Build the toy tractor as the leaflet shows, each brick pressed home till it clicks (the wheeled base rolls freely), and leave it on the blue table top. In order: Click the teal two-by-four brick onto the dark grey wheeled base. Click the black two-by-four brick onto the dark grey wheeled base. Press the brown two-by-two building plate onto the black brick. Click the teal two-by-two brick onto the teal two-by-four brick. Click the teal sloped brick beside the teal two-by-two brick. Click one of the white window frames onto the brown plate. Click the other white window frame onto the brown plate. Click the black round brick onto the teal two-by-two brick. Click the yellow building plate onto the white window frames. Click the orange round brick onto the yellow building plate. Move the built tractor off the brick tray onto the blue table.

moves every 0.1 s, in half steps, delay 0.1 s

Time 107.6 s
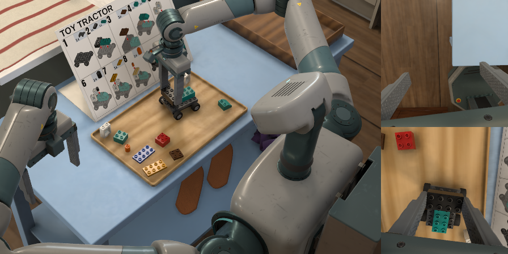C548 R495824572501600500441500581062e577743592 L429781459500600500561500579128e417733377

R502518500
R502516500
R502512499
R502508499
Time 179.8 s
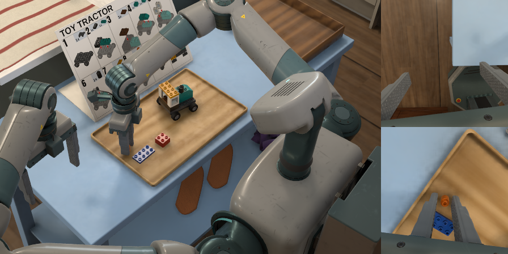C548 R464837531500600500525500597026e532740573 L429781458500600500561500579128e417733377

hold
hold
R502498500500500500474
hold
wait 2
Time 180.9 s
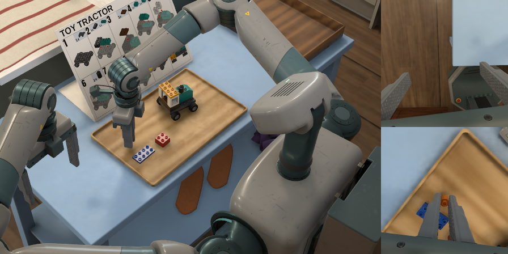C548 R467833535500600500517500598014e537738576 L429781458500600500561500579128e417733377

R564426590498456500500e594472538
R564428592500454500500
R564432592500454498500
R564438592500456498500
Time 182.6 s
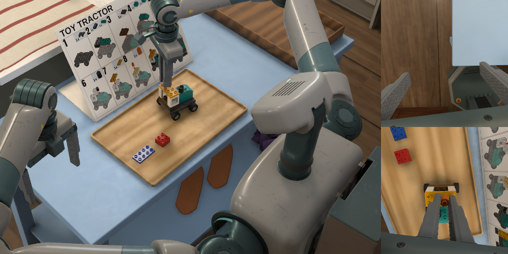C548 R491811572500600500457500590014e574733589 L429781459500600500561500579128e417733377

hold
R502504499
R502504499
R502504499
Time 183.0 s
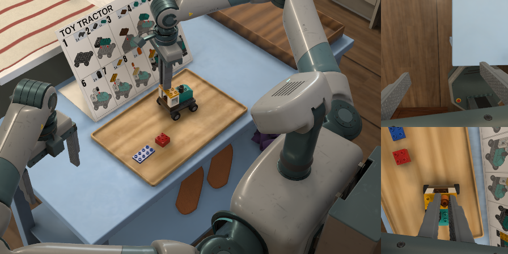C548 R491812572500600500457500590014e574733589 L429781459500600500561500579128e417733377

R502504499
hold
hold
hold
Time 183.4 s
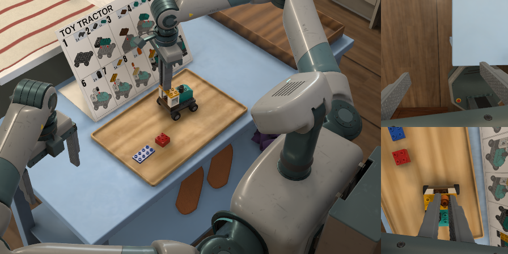C548 R491813572500600500457500590014e574733590 L429781458500600500561500579128e417733377

hold
R502506499
R502510499
R502510499
hold
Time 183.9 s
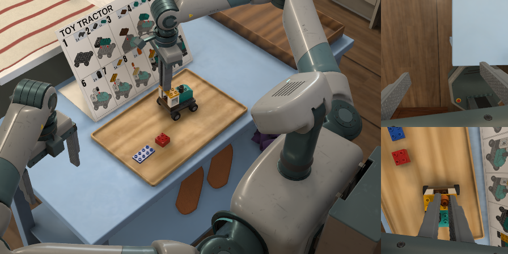C548 R490813572500600500457500590014e574734590 L429781458500600500561500579128e417733377

hold
hold
R504502501
R504498501499500498510
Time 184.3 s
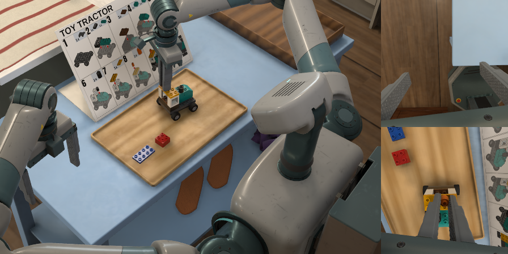C548 R490813572500600500457500590014e573734590 L429781458500600500561500579128e417733377

R502498500500500498507
R500498498500500500500
hold
R502492499
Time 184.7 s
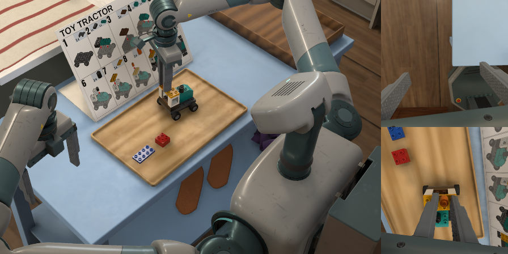C548 R490813572500600500457500590021e573734589 L429781459500600500561500579128e417733377

R502474499
R506452501500498500500
R530446512500490500500
R556458522500480500540
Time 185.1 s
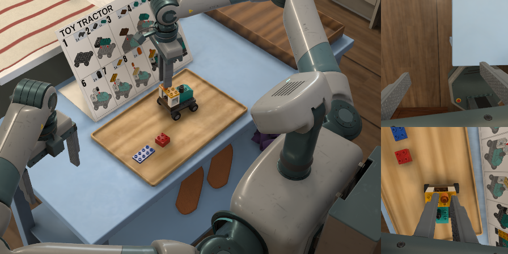C548 R491808572500600500456500590021e574732589 L429781459500600500561500579128e417733377

R558488523500474500540
R539512516500474500540
R517518506500482500540
R506510501500490500540
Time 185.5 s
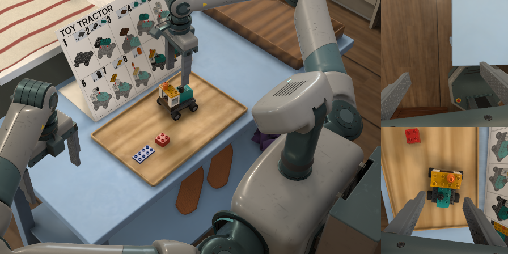C548 R500806576500600500443500582084e583733591 L429781459500600500561500579128e417733377

R502500499500498498525
hold
R500498498500500500500
hold
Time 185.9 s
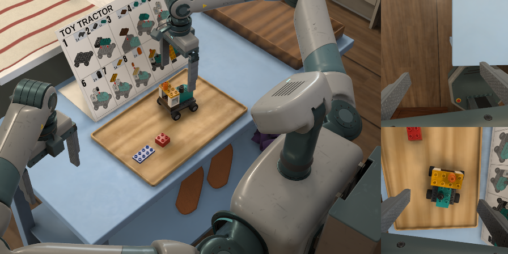C548 R500807576501600500441500581124e584734591 L429781459500600500561500579128e417733377

hold
R502498499
hold
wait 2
R500528498e489508501
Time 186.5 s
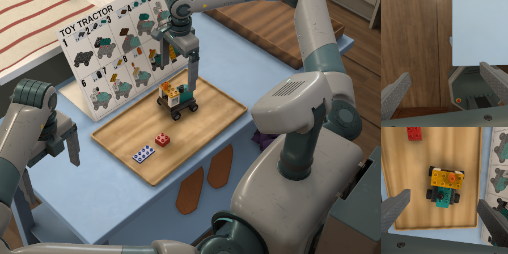C548 R500807576500600500441500581124e584734591 L429781459500600500561500579128e417733377

R500558498e493518504
R502578499
R502580500
R502580500
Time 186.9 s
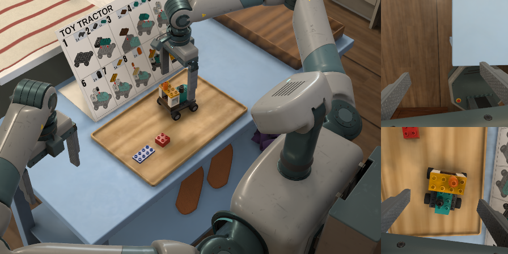C548 R500817576500600500441500581124e583737592 L429781459500600500561500579128e417733377

R502578499
R502564499
R502548499
R502530499
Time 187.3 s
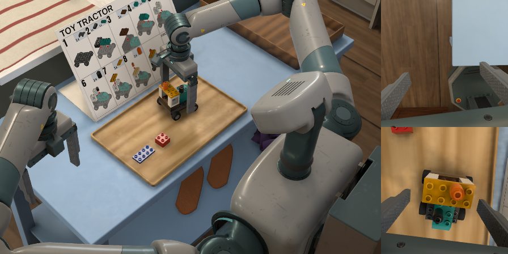C548 R500831577500600500441501581124e581744593 L429781459500600500561500579128e417733377

R500520500
hold
hold
R502498499
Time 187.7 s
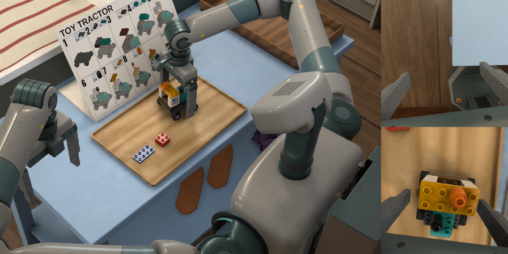C548 R500835577500600500441500581124e581746593 L429781459500600500561500579128e417733377

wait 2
R500498498500500500460
R500498498500500500460
R500498498500500500460
R502498499500500500460
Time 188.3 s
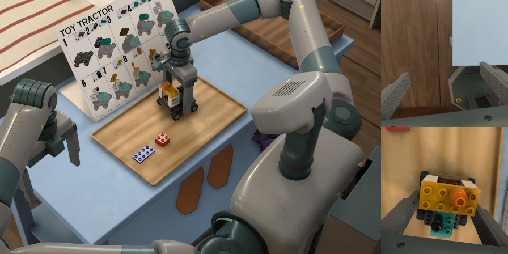C548 R500835577500600500441500581084e581746593 L429781459500600500561500579128e417733377

R502498499500500500460
R502498499500500500490
R504496501500500500490
R519490515500500500490
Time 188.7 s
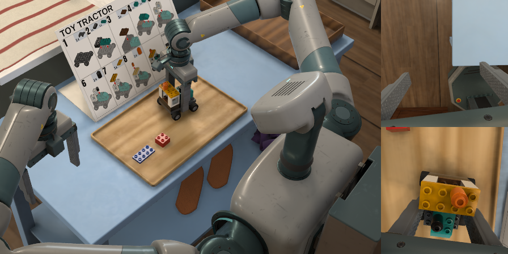C548 R500835577500600500441500581062e581746593 L429781459500600500561500579128e417733377

R539480534e541492502
R564476557e569494503
R581476574e588498501
R591478582
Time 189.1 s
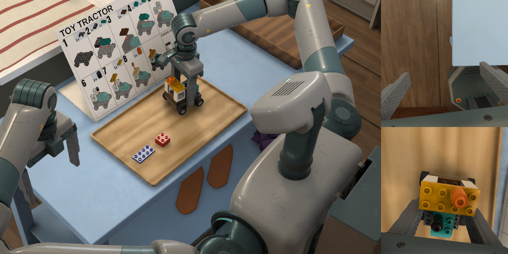C548 R506833582500600500441501581062e588745594 L429781459500600500561500579128e417733377

R594482585
R594484585
R592488585
R592490585e573510487
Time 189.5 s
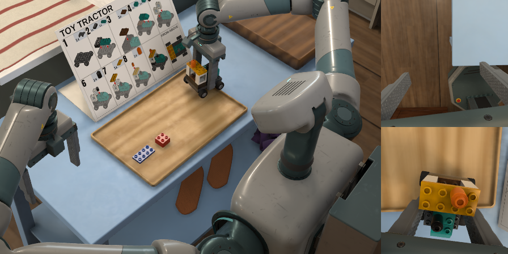C548 R523829598500600499441501581062e607747593 L429781459500600500561500579128e417733377

R593494583
R587498579
R581502572502502499500
R563508555
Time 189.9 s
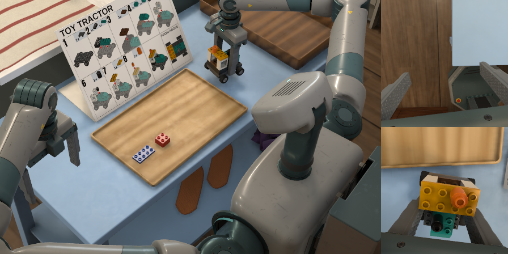C548 R539829614500600499441501581062e621750591 L429781459500600500561500579128e417733377

R543514535
R520524517
R507528506
R502526500
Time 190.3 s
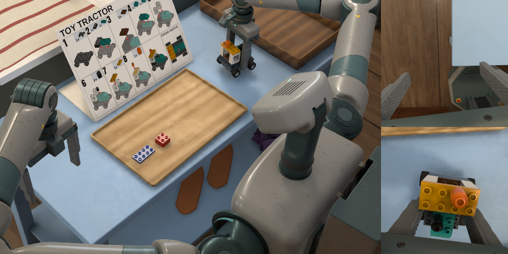C548 R548833622500600500442501581062e626753589 L429781459500600500561500579128e417733377

R500518498
R501510496
hold
hold
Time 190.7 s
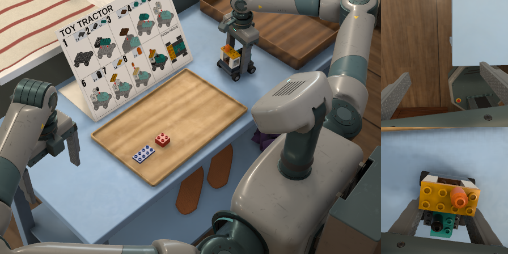C548 R548836623500600500442500581062e626754590 L429781459500600500561500579128e417733377

hold
R500500498500498500510
R500500498500498500508
hold
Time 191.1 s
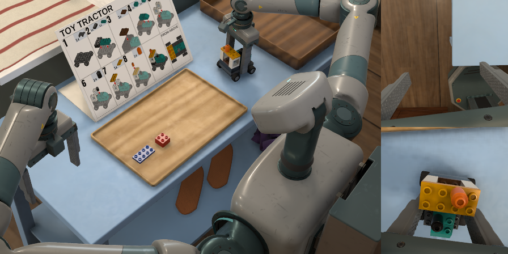C548 R548836622500600500441500581073e626754590 L429781459500600500561500579128e417733377

hold
R500488498
R500470498
R500442498
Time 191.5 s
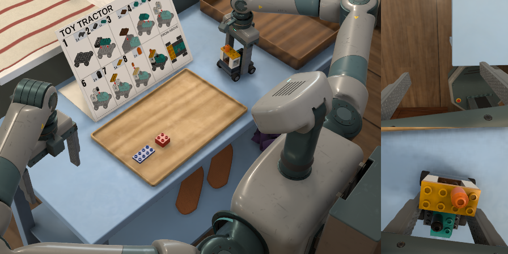C548 R548836623500600500441500581070e626754590 L429781459500600500561500579128e417733377

R501414496e496472499
R501394496
R500382498
R506384501
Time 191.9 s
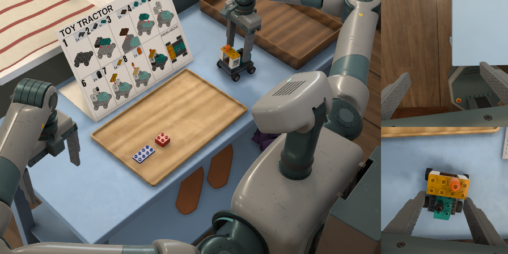C548 R548820622500600500441500581070e627750589 L429781459500600500561500579128e417733377

R514392510
R528404519
R543418533
R555432543
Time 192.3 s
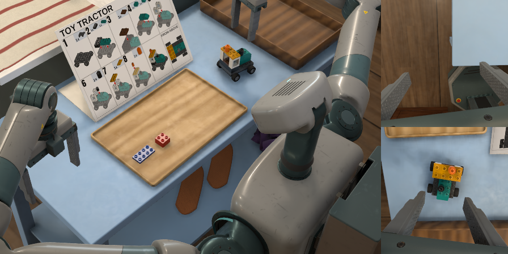C548 R551801625500600500441500581070e627746588 L429781459500600500561500579128e417733377

R562450548e512486493
R562466548
R553480542
R538490528
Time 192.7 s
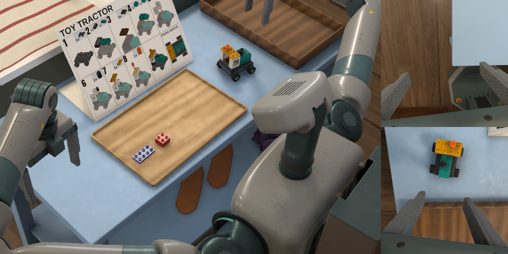C548 R562792634500600499441500581070e630744587 L429781459500600500561500579128e417733377

R519496513
hold
hold
R501496496
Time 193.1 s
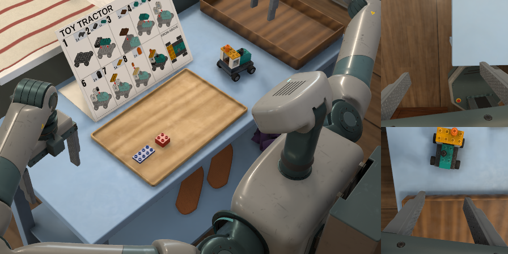C548 R566792637500600499441500581070e631745586 L429781459500600500561500579128e417733377

hold
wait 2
R499496496
hold
hold
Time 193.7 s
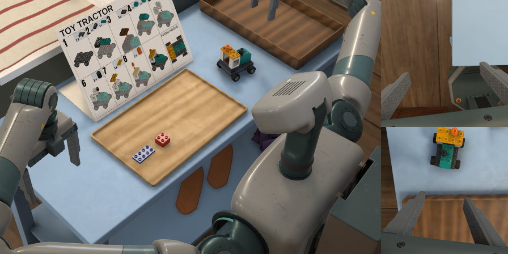C548 R566792637500600500441500581070e631745586 L429781459500600500561500579128e417733377

hold
hold
hold
hold
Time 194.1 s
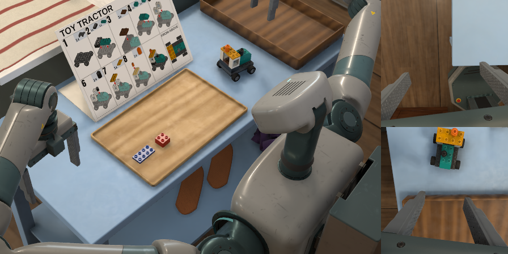C548 R566792637500600500441500581070e631745586 L429781459500600500561500579128e417733377

hold
hold
hold
hold
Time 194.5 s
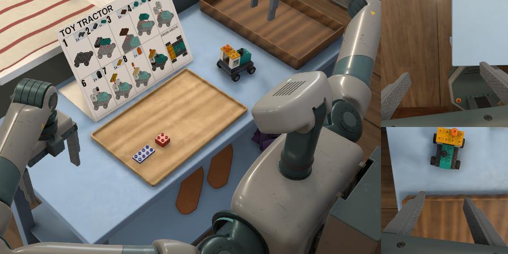C548 R566792637500600500441500581070e631745586 L429781459500600500561500579128e417733377

done
